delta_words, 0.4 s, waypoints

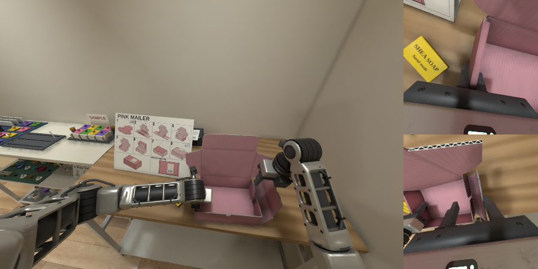R 235 425 302, -6 97 25, 99 8 -8, 57. L -14 553 321, 4 90 43, 100 0 -8, 9. Base. Camera 573, 0 57 82, 100 0 0

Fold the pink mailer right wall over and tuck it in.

R right 81 up 13 near 7 tipnear 1 tipleft 2 open 23 L left 2 down 17 near 1 tipaway 2 close 9 B500500500
